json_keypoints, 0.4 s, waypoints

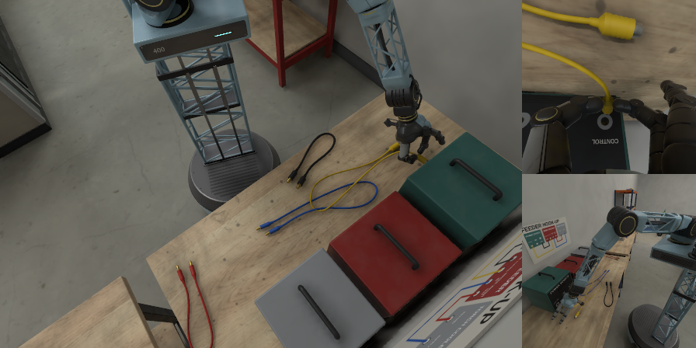R 552 734 923, 41 30 -86, -49 87 7, 13, tips 0 -21 159, 30 95 176, 0 16 160, -30 95 176. Base. Camera 1019 142 1952, -47 1 -88, 22 97 -11
{"arm": {"points": [502.8, 698.9, 1026.6, 559.8, 720.1, 921.8, 543.6, 748.8, 924.0], "thumb": [0.0, -20.6, 158.9], "index": [30.3, 95.0, 176.0], "middle": [0.0, 15.7, 160.1], "ring": [-30.3, 95.2, 175.8]}, "base": [0.0, 0.0, 0.000]}

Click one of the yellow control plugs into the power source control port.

{"arm": {"points": [519.0, 703.4, 1040.4, 573.9, 729.6, 936.5, 564.2, 747.3, 937.8], "thumb": [0.0, -4.6, 148.9], "index": [30.3, 95.2, 175.9], "middle": [0.0, -6.2, 147.1], "ring": [-30.3, 95.0, 175.8]}}
